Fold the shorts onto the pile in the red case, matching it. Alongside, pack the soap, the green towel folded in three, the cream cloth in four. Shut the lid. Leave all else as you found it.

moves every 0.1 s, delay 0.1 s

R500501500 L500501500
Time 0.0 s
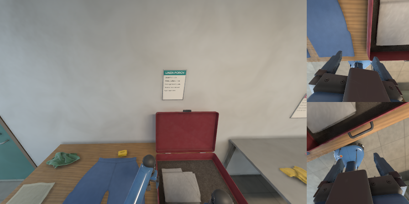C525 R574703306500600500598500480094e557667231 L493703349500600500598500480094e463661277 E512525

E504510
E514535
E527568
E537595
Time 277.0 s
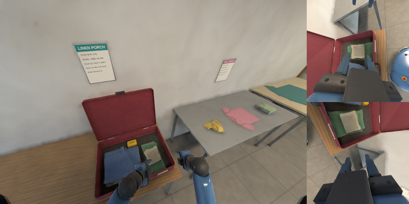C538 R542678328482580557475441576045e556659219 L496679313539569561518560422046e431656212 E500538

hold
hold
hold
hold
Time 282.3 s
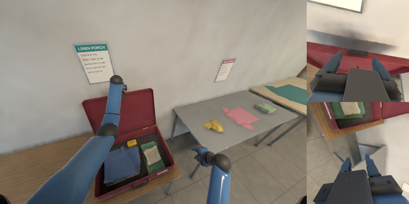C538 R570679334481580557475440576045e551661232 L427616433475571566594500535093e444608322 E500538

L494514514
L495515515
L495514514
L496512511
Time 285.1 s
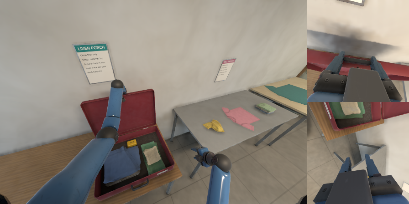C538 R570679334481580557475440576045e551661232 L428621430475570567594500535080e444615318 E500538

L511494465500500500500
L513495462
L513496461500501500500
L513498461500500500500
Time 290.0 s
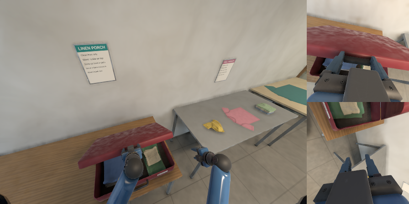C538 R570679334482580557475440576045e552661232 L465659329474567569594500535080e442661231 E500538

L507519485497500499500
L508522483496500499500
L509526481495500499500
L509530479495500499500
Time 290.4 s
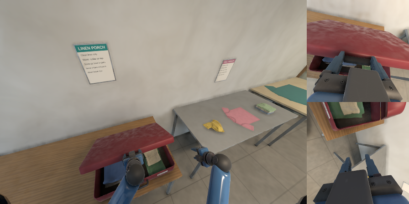C538 R570679334482580557475440576045e552661232 L468668324475570567594500535080e437660226 E500538

L509534478494500498500
L509538479492500498500
L508541480491500497500
L508543482491500497500
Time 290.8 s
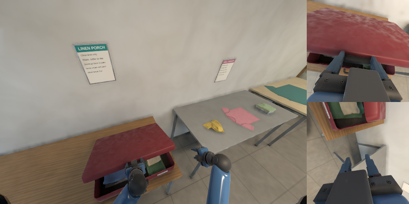C538 R570679334481580557475440576045e551661232 L471682316477575562594500535080e431658222 E500538

L507543484490500497500
L505542486490500497500
L504541488491500497500
L503539491492500497500
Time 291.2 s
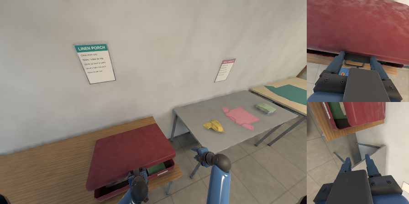C538 R570679334481580557475440576045e551661232 L473699309480582554594500535080e429658221 E500538

L502535493492500498500
L501531495492500498500
L501526496494500498500
L501523497494500498500
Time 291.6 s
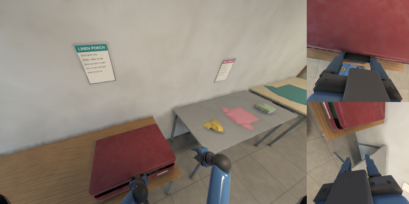C538 R570679334481580557475440576045e551661232 L474713306482587547594500535080e429658221 E500538

L500519498495500499500
L500515499496500499500
L499512499
L499511500498500499500
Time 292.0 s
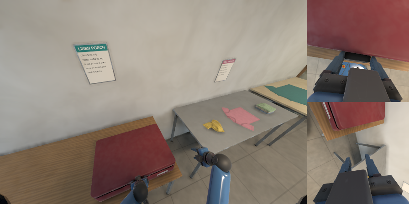C538 R570679334481580557475440576045e551661232 L475720304484589543594500535080e430658221 E500538

L499508500
hold
L499504500498500500500
hold
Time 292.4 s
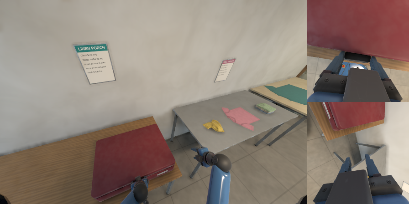C538 R570679334481580557475440576045e551661232 L475721304484589542594500535080e430658221 E500538

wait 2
L499505500
L499507500
L499509500
L499510500
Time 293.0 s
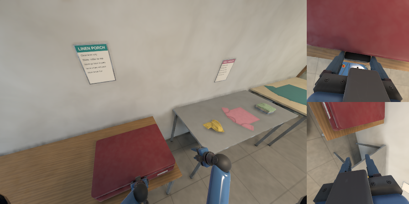C538 R570679334481580557475440576045e551661232 L475722304484589542594500535080e430658222 E500538

L499510501
L499510501
L499510501
L499510501
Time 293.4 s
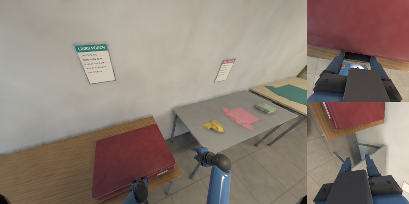C538 R570679334481580557475440576045e551661232 L475725304484589542594500535080e431658222 E500538

L499510501
L500501501500500500500
L499501501499500500500
hold
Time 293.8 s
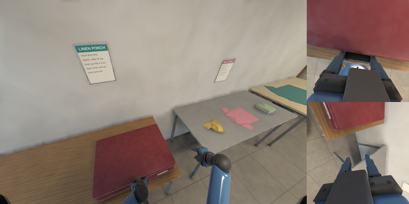C538 R570679334481580557475440576045e551661232 L475725304484589542594500535080e431658222 E500538

hold
hold
hold
hold
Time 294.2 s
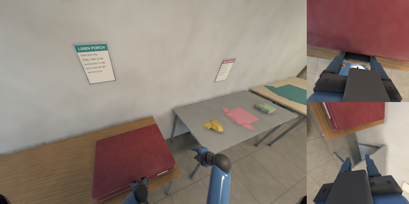C538 R570679334481580557475440576045e551661232 L475725304484590542594500535080e431658222 E500538

hold
hold
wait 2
L500501500500500500514
hold
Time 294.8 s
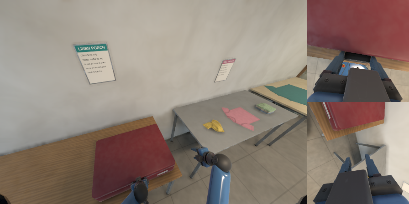C538 R570679334481580557475440576045e551661232 L475725304484590542594500535080e431658222 E500538

hold
hold
hold
hold
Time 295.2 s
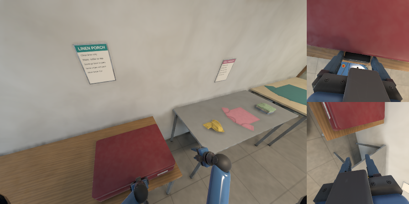C538 R570679334481580557475440576045e551661232 L475725304484590542594500535094e431658222 E500538

L500495498499500500500
L502485494
L503476493500501500500
L502472494
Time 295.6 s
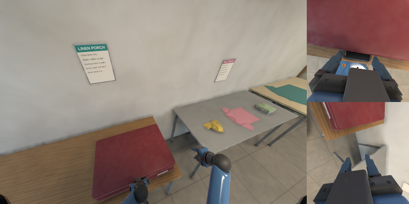C538 R570679334481580557475440576045e551661232 L476720302485590541594500535094e429658221 E500538

L499469497501503501500
L497466502503507501500
L492464507505510501500
L485463511505511501500
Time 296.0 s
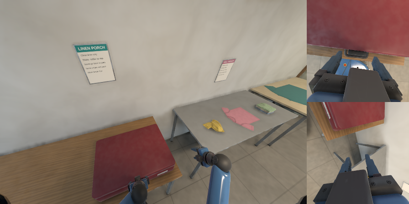C538 R570679334481580557475440576045e551661232 L475705302487588545596500528094e426656217 E500538

L480463514505511501500
L476466518505510501500
L474470521505509501500
L473474522504508501500
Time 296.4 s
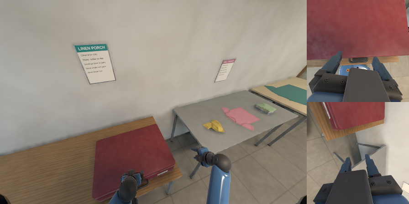C538 R570679334481580557475440576045e551661232 L466689309494585553599499512094e431655209 E500538

L473478523504508501500
L474482524504507501500
L480488518503505501500
L490494508501502500500
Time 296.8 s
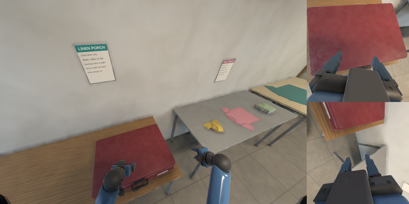C538 R570679334481580557475440576045e551661232 L454680318500582558600500501094e442656210 E500538

hold
L500501500
hold
hold
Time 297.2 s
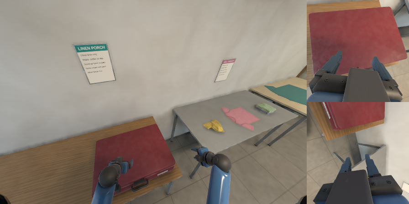C538 R570679334481580557475440576045e551661232 L453679319500582558600500500094e443657210 E500538

hold
hold
hold
hold
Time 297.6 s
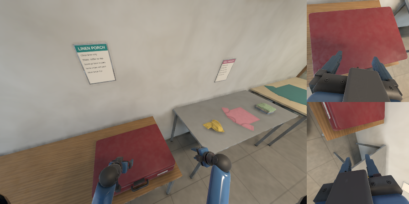C538 R570679334481580557475440576045e551661232 L453679319500582558600500500094e443657210 E500538

hold
hold
hold
hold
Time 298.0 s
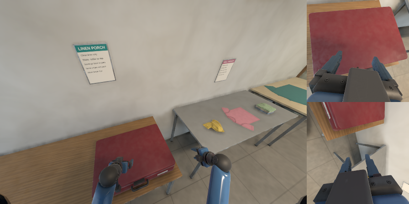C538 R570679334481580557475440576045e551661232 L453679319500582558600500500094e443657210 E500538

done
